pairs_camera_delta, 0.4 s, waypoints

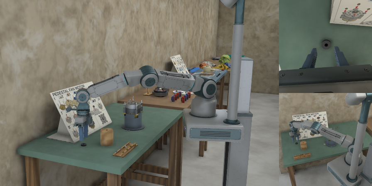R -295 233 1693, -1 98 21, 26 -20 95, 44. Base. Camera 1450, 1 -98 -21

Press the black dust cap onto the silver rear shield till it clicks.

position x=-2 y=+18 z=+6 rotation rx=-0.1 ry=+0.0 rz=+0.1 | base forward=+0 left=+0 turn_left=+0.0
